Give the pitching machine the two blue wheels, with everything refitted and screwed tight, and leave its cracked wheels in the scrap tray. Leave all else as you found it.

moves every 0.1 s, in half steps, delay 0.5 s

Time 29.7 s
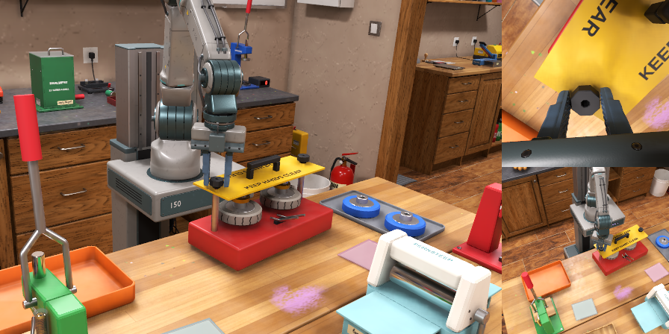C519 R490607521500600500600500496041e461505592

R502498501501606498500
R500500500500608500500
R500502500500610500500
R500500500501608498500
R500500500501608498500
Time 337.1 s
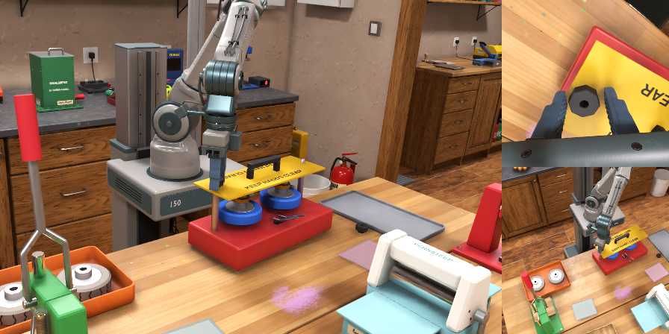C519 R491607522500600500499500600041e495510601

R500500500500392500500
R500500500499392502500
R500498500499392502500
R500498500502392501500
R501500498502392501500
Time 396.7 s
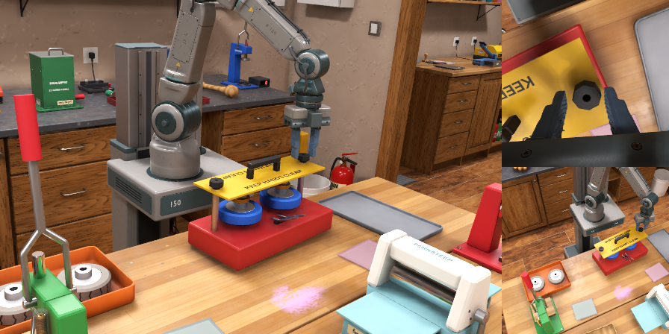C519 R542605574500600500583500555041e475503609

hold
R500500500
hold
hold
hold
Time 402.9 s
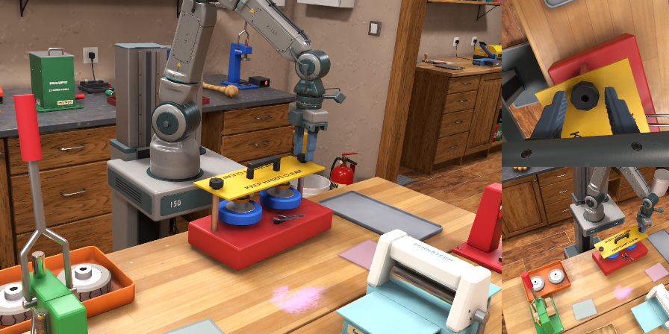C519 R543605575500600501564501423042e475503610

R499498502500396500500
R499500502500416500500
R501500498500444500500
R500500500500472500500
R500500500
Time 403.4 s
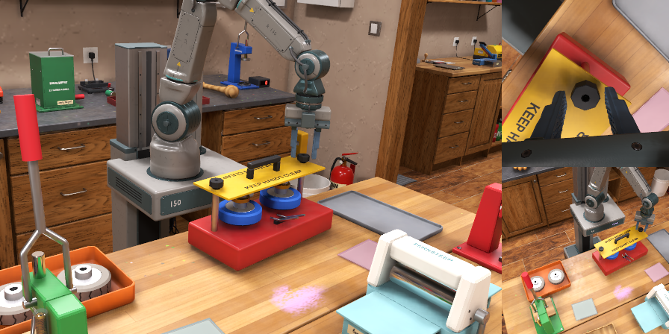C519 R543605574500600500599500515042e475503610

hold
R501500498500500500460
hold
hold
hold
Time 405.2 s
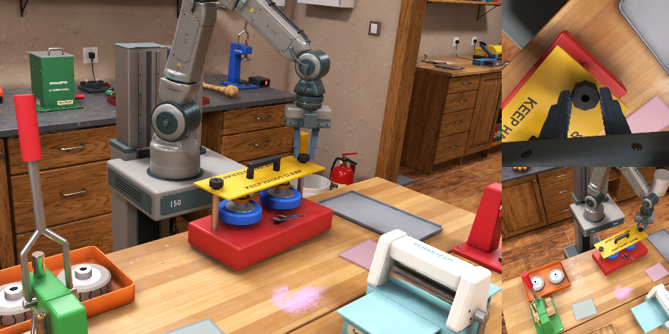C519 R543605574500600500599500485031e475503610

R501500498500610500500
R501500498500612500500
R501500498501612498500
R501500496501608498500e504502509
R501500496501598498500
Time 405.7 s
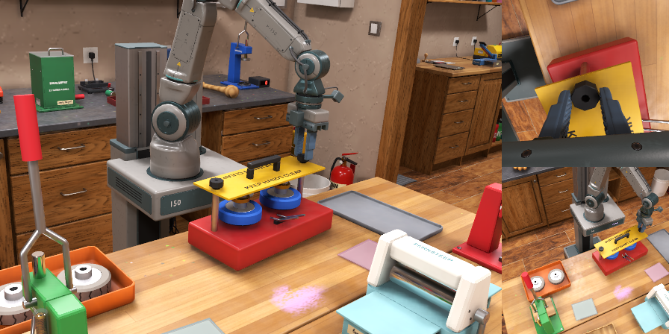C519 R542605575500600500537500407031e475503610

R501500496501588498500
R501500496501576498500
R501500496501566498500
R501500496501560498500
R501500496501560498500
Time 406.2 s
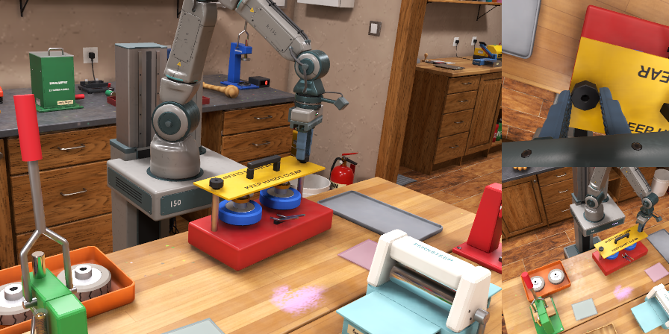C519 R542605575500600500440500420031e476503612

R499500496501560498500
R499500496499560498500
R499500496499560498500
R499500496499560498500
R499500496500560500500
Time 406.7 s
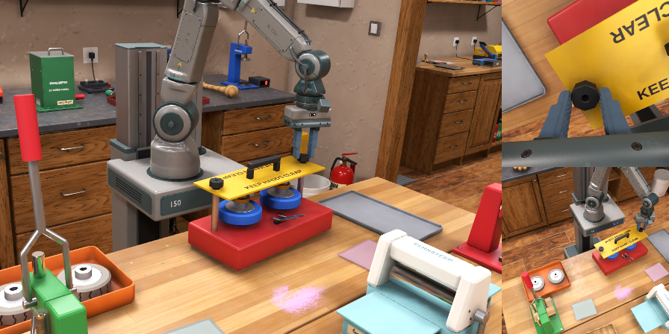C519 R543605575499600500404499473031e477503612

R499500496500560500500
R499500496498560499500
R499500496498560499500
R497500495498560499500
R497500495498560499500
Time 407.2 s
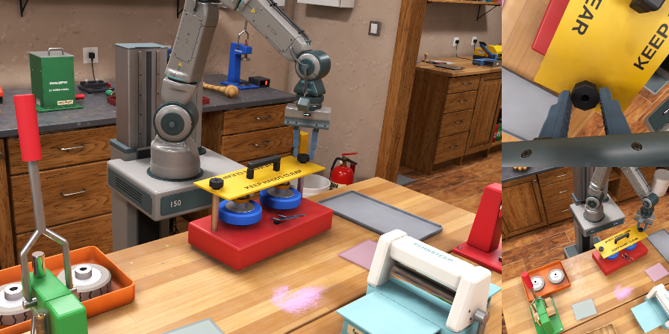C519 R543605575499600501404499529031e477503613

R497500495498560499500
R497500495498558499500
R497500495498546499500
R498500499500488500500
hold
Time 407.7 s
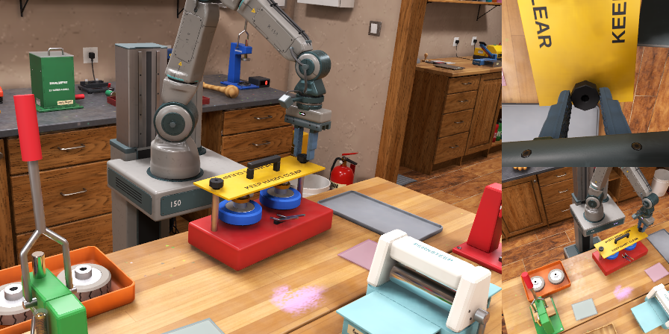C519 R543605575500600501435499576031e477503613

hold
hold
hold
R502500501500512500500
R502500501498526499500
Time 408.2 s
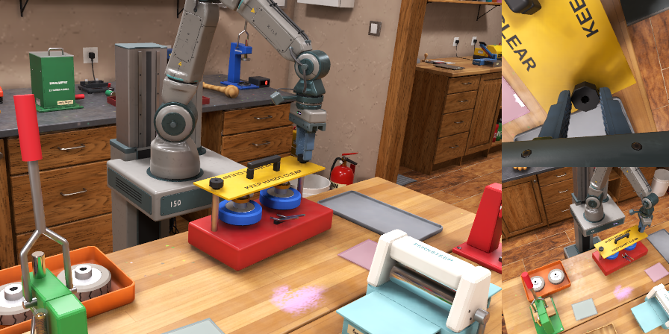C519 R542605575500600501454499589031e477503613

R502500501499532498500
R501500498501530498515
R501500498500520500500
R500500500500510500500
hold
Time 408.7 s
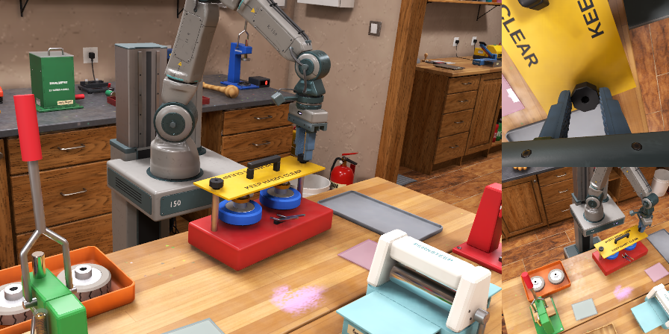C519 R543605575500600500460500591031e477503613

R498496499500500500534
R496476499500496500500
R495454503500490500500
R486450506500478500500
R478458511500468500500
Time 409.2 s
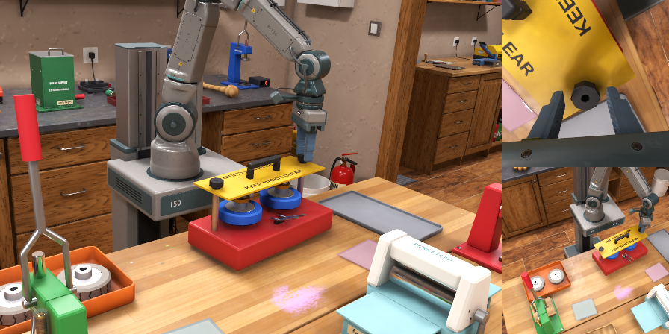C519 R543605575500600500473500596046e477503613

R471464515500464500500
R469466516500464500500
R467466516499464502500
R469468516499464502500
R468470518500464500500
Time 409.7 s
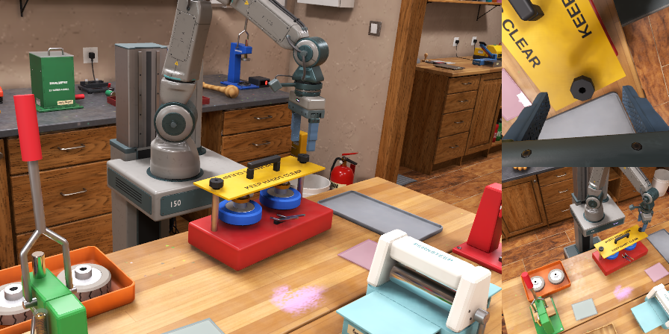C519 R540596576500600500459500591080e469501613

R469470516500466500500
R474476512500472500500
R481484509499480502500
R491492504499490502500
hold
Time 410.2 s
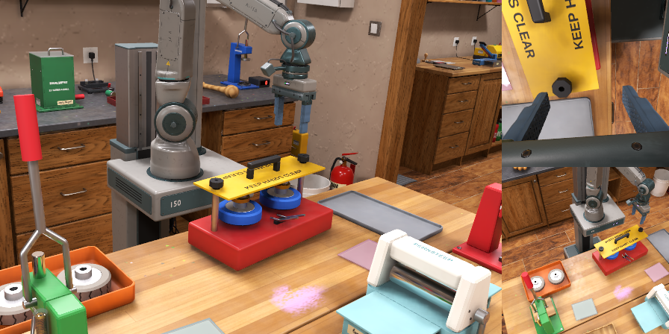C519 R531587580501600500430500572080e454501614

R500500500
hold
hold
hold
hold
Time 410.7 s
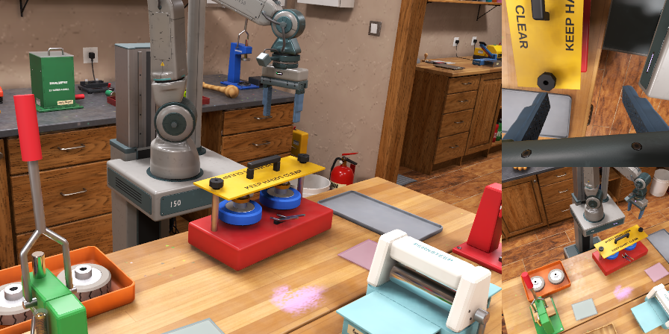C519 R527583582500600500420500560080e448501613

hold
hold
hold
hold
hold
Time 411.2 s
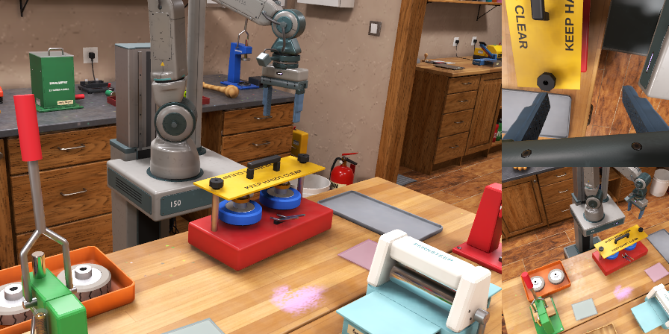C519 R527583582500600500420500560080e448501613

hold
hold
hold
hold
hold
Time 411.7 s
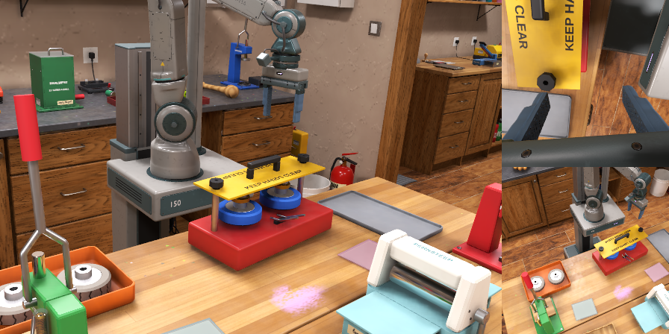C519 R527583582500600500420500560080e448501613

done
